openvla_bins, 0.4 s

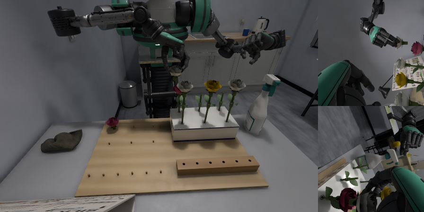R 66 -151 591, 14 98 16, 97 -17 20, 42, tips 14 18 124, 24 75 126, 5 75 125, -10 43 56, -22 42 51. L 342 -181 565, -43 81 -39, 84 52 14, 10, tips 15 -29 124, 15 -65 125, 6 -43 74, -10 -40 66, -22 -39 59. Base. Camera 1272, -3 -84 -54

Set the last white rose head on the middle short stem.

197 131 130 128 128 127 72 128 128 128 128 127 128 128 128 128 128 128 128 128 128 128 128 128 128 128 128 128 26 128 128 128 128 128 128 128 128 128 128 128 128 128 128 128 128 128 128
